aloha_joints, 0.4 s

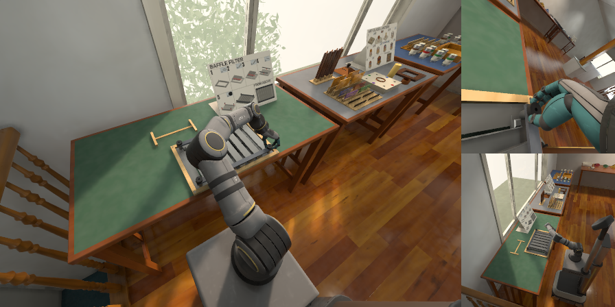R joints -13 62 -68 86 20 63 84, 398 -325 51, 0 -1 -100, -67 -74 1, 17, tips 8 25 104, 22 52 105, 5 56 106. Torso joints 482. Base. Camera 7 119 651, 56 -33 -76, -51 -86 0
[-0.222, 1.087, -1.192, 1.507, 0.356, 1.101, 1.461, 0.21, 0.008, 0.025, 0.104, 0.022, 0.052, 0.105, 0.005, 0.056, 0.106, 0.482, 0.000, 0.000, 0.000]

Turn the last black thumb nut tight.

[-0.203, 1.106, -1.194, 1.472, 0.366, 1.162, 1.511, 0.02, 0.023, 0.058, 0.088, 0.017, 0.036, 0.098, 0.004, 0.034, 0.094, 0.482, 0.000, 0.000, 0.000]
